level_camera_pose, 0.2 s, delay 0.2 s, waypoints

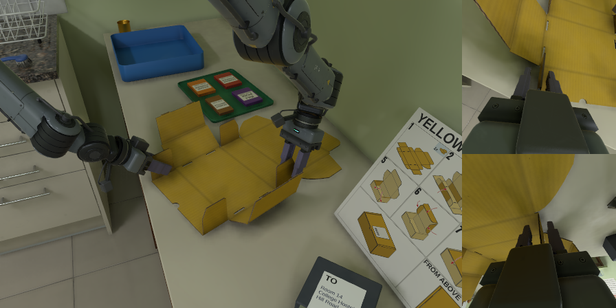R 147 623 708, -23 94 -26, 62 -6 -78, 34. L -191 628 730, 58 69 42, 63 -5 -78, 34. Base. Camera 1461, -1 63 78, 100 1 0
R537656427477594474562494422034 L452657433558569542563495422034 B500500500

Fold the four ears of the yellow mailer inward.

R536656426477594474562494422000 L453657433558569542563495422000
